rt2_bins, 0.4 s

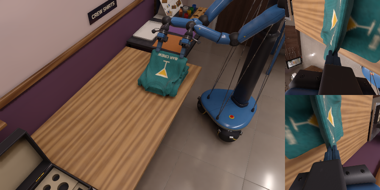R 742 -170 219, 48 41 -78, 59 51 63, 5. L 617 -27 216, 48 41 -78, -59 -51 -63, 4. Base. Camera 1332 1124 1144, -23 -67 -70, -93 36 -3

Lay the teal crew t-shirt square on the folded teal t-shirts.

0 112 113 107 132 124 128 255 113 113 107 133 123 128 255 128 128 128
